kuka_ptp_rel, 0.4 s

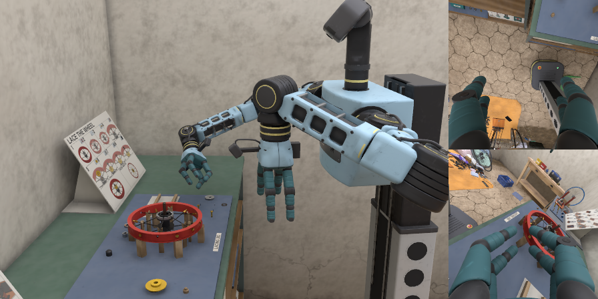R joints 66 61 -84 76 -27 75 128, 479 -214 136, -10 92 -38, 76 32 57, 18, tips 19 -17 131, 19 17 131, -19 17 131, -19 -17 131. L joints 102 88 -75 127 -72 111 -48, 331 340 293, 0 0 -100, 0 -100 0, 112, tips 19 66 131, 19 -66 131, -19 -66 131, -19 66 131. Torso joints 714. Base. Camera 496 1219 683, -7 -95 -30, -100 8 -2

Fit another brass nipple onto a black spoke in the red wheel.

R: PTP_REL {A1 -6.96, A2 4.28, A3 -1.35, A4 0.37, A5 13.99, A6 -5.80, A7 16.82}
L: PTP_REL {A1 -0.04, A2 -0.12, A3 -0.04, A4 -0.13, A5 -0.06, A6 -0.01, A7 -0.02}
